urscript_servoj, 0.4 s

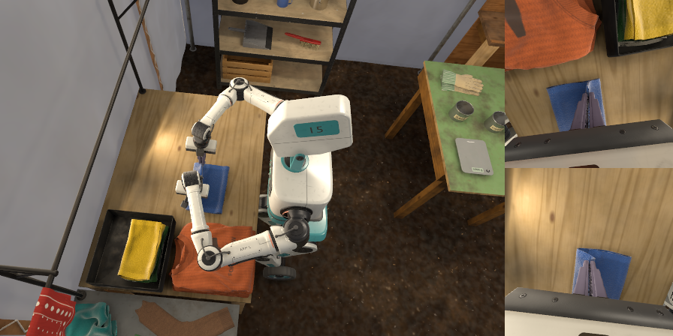R joints 77 39 -76 107 -101 97 157, 452 -153 892, 6 0 -100, -100 2 -6, 3. L joints 79 22 -79 97 -101 94 159, 459 45 891, 6 -7 -100, 100 -6 6, 4. Torso joints 338. Base. Camera 247 587 2304, -2 -46 -89, -100 -6 6
servoj([1.3422, 0.6730, -1.3256, 1.8658, -1.7699, 1.6889, 2.7482]) # right
rq_move(248) # right
servoj([1.3762, 0.3914, -1.3707, 1.6965, -1.7697, 1.6322, 2.7834]) # left
rq_move(247) # left
set_torso([0.338])
set_base([0.000, 0.000, 0.0000])

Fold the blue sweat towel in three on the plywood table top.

servoj([1.3045, 0.7203, -1.3358, 2.0118, -1.7957, 1.6828, 2.8442]) # right
rq_move(245) # right
servoj([1.3514, 0.4125, -1.3986, 1.8401, -1.8096, 1.6432, 2.8974]) # left
rq_move(246) # left
